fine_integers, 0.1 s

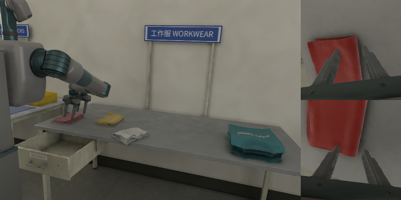R 601 122 858, -1 24 -97, 3 -97 -24, 56. L 772 128 858, 9 24 -97, 5 -97 -24, 54. Base. Camera -726 -924 1375, 94 27 -22, 28 -96 5
60090,12206,85789,-28968,-494,82,5567,77155,12815,85826,-28959,-576,-1388,5394,0,0,0

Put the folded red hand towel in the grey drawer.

60099,12253,85481,-28966,-500,79,5567,77112,12840,85488,-28960,-580,-1385,5394,2,2,1
